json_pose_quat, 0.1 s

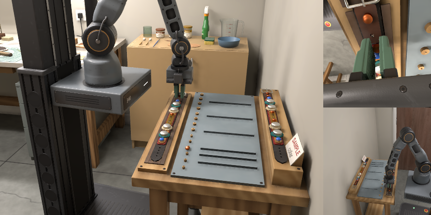R 329 99 40, 1 0 -100, 99 12 0, 11. Base. Camera 654 -1089 528, -29 87 -41, 95 32 -1
{"arm": {"position": [0.329, 0.099, 0.040], "rotation": [0.003, 0.662, 0.749, 0.000], "gripper": 0.011}, "base": [0.000, 0.000, 0.000]}

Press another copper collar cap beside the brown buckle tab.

{"arm": {"position": [0.324, 0.109, 0.034], "rotation": [0.000, 0.662, 0.749, 0.000], "gripper": 0.000}}
